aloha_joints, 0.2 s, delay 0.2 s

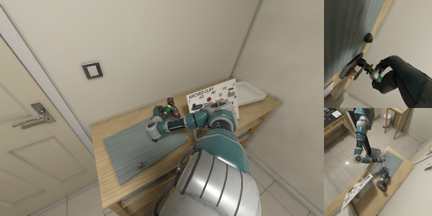R joints 4 73 -39 102 -17 -87 31, 397 -596 114, -25 -95 -17, 97 -24 -7, 25, tips 15 26 124, 24 66 125, 6 66 125, -11 43 56, -22 42 51. Torso joints 761. Base. Head -57 41. Camera 97 -77 671, 41 -63 -66, -84 -54 0
[0.072, 1.269, -0.677, 1.773, -0.298, -1.518, 0.536, 0.26, 0.015, 0.026, 0.124, 0.024, 0.066, 0.125, 0.006, 0.066, 0.125, -0.011, 0.043, 0.056, -0.022, 0.042, 0.051, 0.761, 0.000, 0.000, 0.000, -1.000, 0.720]

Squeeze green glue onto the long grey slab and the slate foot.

[0.225, 1.260, -0.725, 1.660, -0.178, -1.138, 0.089, 0.10, 0.016, 0.042, 0.120, 0.023, 0.058, 0.123, 0.006, 0.060, 0.123, -0.011, 0.044, 0.055, -0.021, 0.042, 0.051, 0.761, 0.000, 0.000, 0.000, -0.998, 0.720]
